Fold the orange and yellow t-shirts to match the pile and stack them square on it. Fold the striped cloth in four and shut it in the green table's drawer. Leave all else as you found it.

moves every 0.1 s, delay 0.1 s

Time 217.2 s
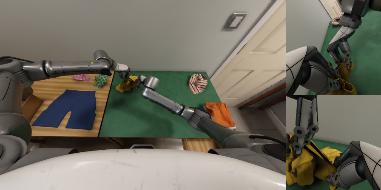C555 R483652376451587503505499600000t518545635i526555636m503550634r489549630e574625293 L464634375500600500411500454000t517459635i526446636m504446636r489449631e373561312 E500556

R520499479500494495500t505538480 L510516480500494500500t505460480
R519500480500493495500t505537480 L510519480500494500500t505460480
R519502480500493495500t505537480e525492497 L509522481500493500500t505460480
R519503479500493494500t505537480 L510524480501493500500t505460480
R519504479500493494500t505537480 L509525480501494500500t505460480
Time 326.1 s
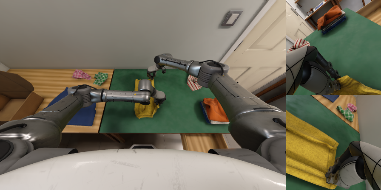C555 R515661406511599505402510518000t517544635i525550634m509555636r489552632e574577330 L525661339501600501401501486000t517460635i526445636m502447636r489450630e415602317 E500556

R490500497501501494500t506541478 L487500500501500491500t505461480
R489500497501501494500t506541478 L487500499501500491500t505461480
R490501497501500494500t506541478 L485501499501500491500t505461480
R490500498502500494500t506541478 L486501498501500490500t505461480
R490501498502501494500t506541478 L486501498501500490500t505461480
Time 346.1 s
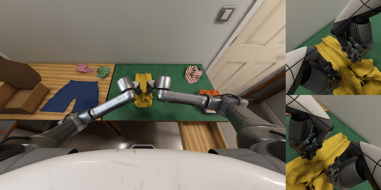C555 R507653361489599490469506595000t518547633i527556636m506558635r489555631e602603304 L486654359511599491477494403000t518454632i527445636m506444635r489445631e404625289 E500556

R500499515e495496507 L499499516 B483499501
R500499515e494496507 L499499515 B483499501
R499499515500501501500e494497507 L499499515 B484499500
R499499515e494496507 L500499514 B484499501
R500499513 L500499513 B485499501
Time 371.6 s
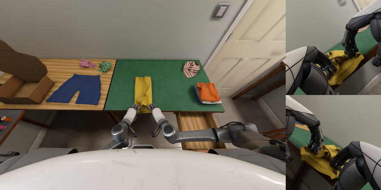C555 R509671326475586545474449582050t513518634i525584635m506584635r489584631e612617274 L485672326525586545474551418050t513482634i525416635m506416636r489416631e402637224 E500556

R500500499500500500500
hold
hold
R499498502t500501500i500499500r500499500 L500499501501500499500t500499500m500502500r500501500
R498498504t501504500i500496500m500496500r500495500 L501498503502500499500t501496500i500504500m500505500r500504500
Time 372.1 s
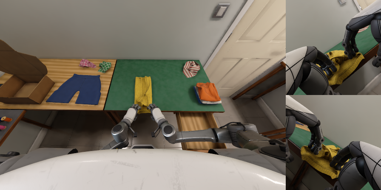C555 R509672326474586545474449582050t513518634i525584635m506584635r489584631e612617274 L485672326525586545474551418050t513482634i525416635m506416636r489416631e402637224 E500556

R497497505t501505500i500495500 L501498504t501495500m500505500r500505500
R498498504i500495500m500496500r500495500 L501497504i500504500m500506500r500505500
R498498504t501504500i500495500m500496500r500495500 L501497504t501496500i500504500m500506500r500505500
R498498504t501504500i500495500m500496500r500495500 L501497504t501496500i500504500m500506500r500505500
R498497502i500495500m500496500r500495500 Lt501496500i500504500m500506500r500505500
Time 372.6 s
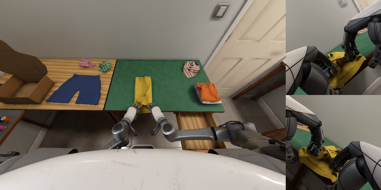C555 R508671329474586545474449582037t514524634i525576635m506578635r489576631e611617275 L486671328526585546475552418036t514476634i525422635m506425636r489423631e403638225 E500556

R499497500t501504500i500495500m500496500r500495500 L500498501t501496500i500504500m500506500r500505500
Rt501504500i500495500m500496500r500495500 L500497499t501496500i500504500m500506500r500505500
R500498499t501504500i500495500m500496500r500495500 L500497499t501496500i500504500m500506499r500505500
R500498499t501504500i500495500m500496500r500495500 L500497499t501496500i500504500m500506499r500505500
R500497499t501504500i500495500m500496500r500495500 Lt501496500i500504500m500505500r500505500
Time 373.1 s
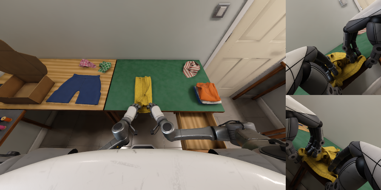C555 R508670330475586545474449582023t515530634i525567635m506571635r489568632e611617276 L486670329526585546475552418021t515469634i525429635m506435635r489432631e403638226 E500556

Rt501504500i500495500m500496500r500495500 L500497499t501496500i500504500m500505500r500505500
R500498499t501504500i500495500m500496500r500494500 Lt501496500i500504500m500505500r500505500
R500498499t501504500i500495500m500496500r500494500 L499497499t501496500i500504500m500506500r500505500
R500497499t501504500i500495500m500496500r500494500 Lt501496500i500504500m500505500r500505500
Rt501504500i500494500m500496500r500494500 L500498499t501496500i500504500m500506499r500505500
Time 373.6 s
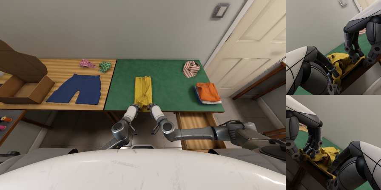C555 R508669329474586545474449582009t516536634i525559636m506565635r489559632e612617276 L486669329526585546475552418008t516463634i525436635m506443636r489440632e402638227 E500556

R500498500t501504500i500494499m500496500r500494500 L500498499t501496500i500504500m500506499r500506500
Rt501504500i500494499m500496500r500494499 Lt501496500i500505500r500506500
Rt501504500i500495499m500495500 Lt501495500i500505500m500504499r500505500
Rt501504500m500495500 Lt501494500i500505500
Rt501506500m500495500 Lt501493500i500505500r500502499
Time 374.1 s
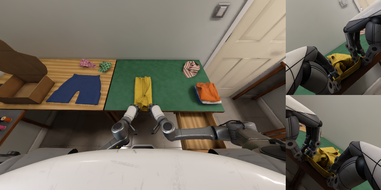C555 R508668330474586545474449582001t517540635i526554636m506559636r489552631e612617276 L486668329526585546475552418001t517461635i525442636m507445637r489447632e402638227 E500556

Rt501507500m500494500 Lt501495499i500506499
Rt500502499m500493499 Lt501494498i499503499
Rt501511497i498494498m500495498 Lt503479493i497510496m499509496
R499500499t503527490i496487494m499491495 Lt504466486i496516493m499512494
Rt505539482i494481491m499488493 Lt506457478i495522489m498515492
Rt506542478i492479489m499486492 Lt506458478
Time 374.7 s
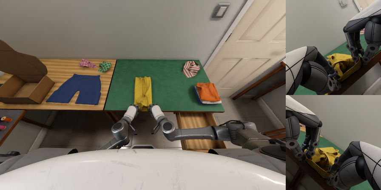C555 R508668330474586545474449582000t517541635i527553635m507557637r489551631e612617276 L486668329526585546475552419000t517459635i525445636m508445637r489448631e402638227 E500556

Rt505540478 Lt506459478
Rt505540479i493478489 Lt506459478
R500500499t505540479 Lt506459478
Rt505540479 Lt506459478
Rt505540479 Lt506459478
Rt505540479 Lt506459478
Rt505540479 Lt506459478
Rt505540479 Lt506459478
Rt505540479 Lt506459478
Rt505540479 Lt506459478
Rt505540479 Lt506459478
R500499500t505540479 L500499500t506459478
R500496503t505540479 L500495504499500500500t506459478
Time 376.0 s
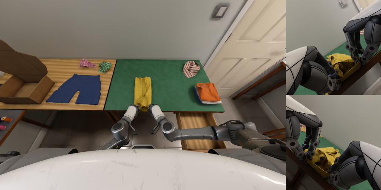C555 R508668330475586545474449582000t517544635i526553635m510557637r489551631e612617276 L486668329526585546475552418000t517458635i525445636m509445637r489448631e402638227 E500556

R499492507498500500500t505540479 L499492507498500500500t506459478
R499489510497500499500t505540479e501492513 L499489510497500501500t506459478e490497524
R499487511497500499500t505540479e501490514 L499488510497500501500t506459478
R499487511498500499500t505540479e501491513 L500487511496500501500t506459478
R499486511497500500500t505540479 L500486511496500501500t506459478
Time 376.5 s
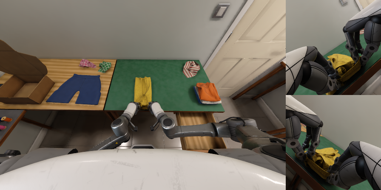C555 R508665333475587542473452584000t517544635i526553635m510557637r489551631e612614280 L486665333525587543474549417000t517458635i525445636m509445637r489448631e399637235 E500556

R499485511497500499500t505540479 L500485512496500501500t506459478
R499485513497500499500t505540479 L500485513497500501500t506459478
R499485514497500499500t505540479 L500485514496500501500t506459478
R500485514496500499500t505540479 L499485514496500501500t506459478
R500484514496500499500t505540479e501484519 L499484515496500501500t506459478
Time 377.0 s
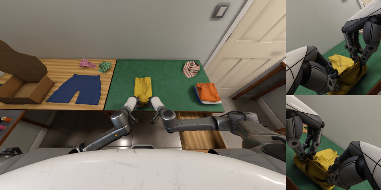C555 R508658340476590537473457586000t517544635i526553635m510557637r489551631e612610286 L486658339524590537474543413000t517458635i525445636m509445637r489448631e397636247 E500556

R499484515496500499500t505540479 L499484515496500501500t506459478
R499484516496500499500t505540479 L499483516495500501500t506459478
R499484517495500499500t505540479 L499483517495500501500t506459478e497491534
R499483518495499499500t505540479 L500483518495500501500t506459478
R499484517495499499500t505540479 L500485516496500501500t506459478
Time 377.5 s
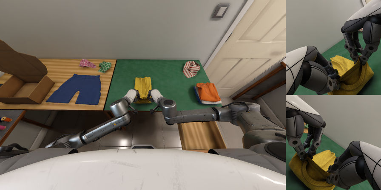C555 R507651348478593530472465589000t517544635i526553635m510557637r489551631e612602295 L485651347522593530473535410000t517458635i525445636m509445637r489448631e396633262 E500556

R500490510497500499500t505540479 L500490510497500501500t506459478
R500495503t505540479 L499495503t506459478
Rt505540479 Lt506459478
Rt505540479 Lt506459478
Rt505540479 Lt506459478
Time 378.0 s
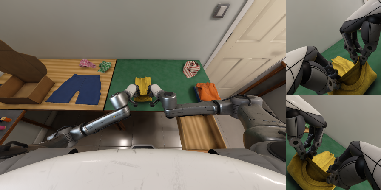C555 R507647352479594525472469591000t517544635i526553636m510557637r489551631e612597300 L485647351521594525472531409000t517458635i525445636m509445637r489448631e396630270 E500556

Rt505540479 Lt506459478
R500497504499500500500t505540479 L500497504499500500500t506459478
R500491511497500499500t505540479e498485514 L500491512497500501500t506459478
R499486518495500499500t505540479 L499486518495500501500t506459478
R499485522494500499500t505540479 L499485522494500501500t506459478
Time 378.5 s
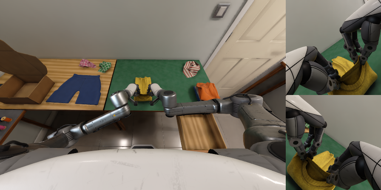C555 R507645355479595523471472592000t517544635i526553636m510557637r489551631e611593304 L485645355521595523472528408000t517458635i525445636m509445637r489448631e396628276 E500556

R499487522494500499500t505540479 L499487522494500501500t506459478
R499488522494500498500t505540479 L499487522494500501500t506459478
R499489523494500498500t505540479e492476520 L499489522494500501500t506459478
R499490524493500498500t505540479 L499490524494500502500t506459478
R499492525493500499500t505539479 L499492525493500502500t506459478
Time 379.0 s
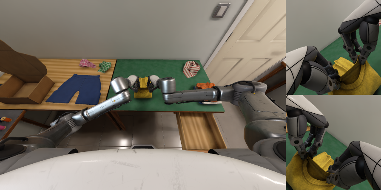C555 R507640365481597513471482594000t517544635i526554636m510557637r489551631e609584311 L485640365519597513472518406000t517458635i525445636m509445637r489448631e397622287 E500556

R499495525493500499500t505539479 L500495526493499501500t506459478e506482528
R499498525494500499500t505539479 L499498526493499501500t506459478
R499499525494500498500t505539479 L499500525494500501500t506459478
R499500525494500498500t505539479 L499501524494500501500t506459478
R499502524493500498500t505539479e483484516 L499502524494500501500t506459478
